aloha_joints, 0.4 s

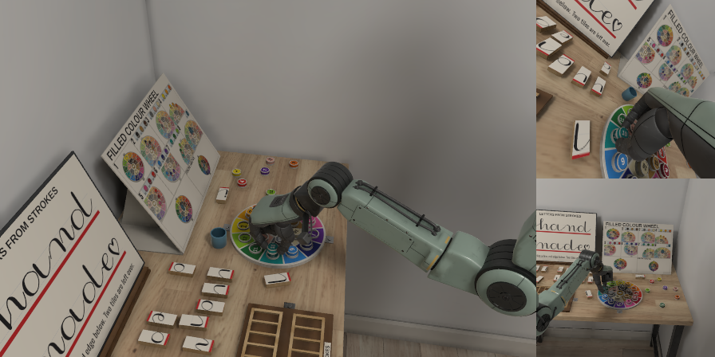R joints 24 7 96 -3 -66 -10, 587 -226 43, -4 -16 -99, 96 -28 0, 9, tips 18 36 148, 21 76 149, 8 54 76, -14 52 67. Torso joints 712. Base. Camera 475 568 815, 13 -80 -59, -99 -17 2
[0.413, 0.128, 1.682, -0.061, -1.147, -0.175, 0.08, 0.018, 0.036, 0.148, 0.021, 0.076, 0.149, 0.008, 0.054, 0.076, -0.014, 0.052, 0.067, 0.712, 0.000, 0.000, 0.000]

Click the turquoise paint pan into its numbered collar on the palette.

[0.408, 0.127, 1.683, -0.064, -1.147, -0.170, 0.00, 0.020, 0.048, 0.145, 0.023, 0.063, 0.147, 0.008, 0.054, 0.076, -0.014, 0.052, 0.068, 0.712, 0.000, 0.000, 0.000]
